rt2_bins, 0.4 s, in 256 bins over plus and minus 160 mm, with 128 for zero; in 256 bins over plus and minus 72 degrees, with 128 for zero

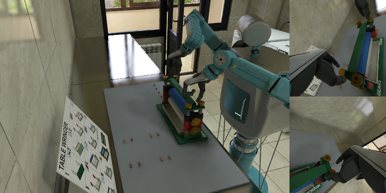R 465 -151 239, 0 0 -100, 52 -85 0, 21, tips 15 22 124, 15 72 125, 6 43 74. L 498 148 240, 0 0 -100, -81 59 0, 20, tips 15 -23 124, 15 -72 125, 6 -43 74. Base. Camera 889 865 713, -21 -84 -50, -97 25 -2

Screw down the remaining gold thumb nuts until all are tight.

0 140 128 128 128 128 154 200 128 128 128 128 128 128 128 128 128 111 128 128 128 128 150 199 128 128 128 128 128 128 128 128 128 128 128 128
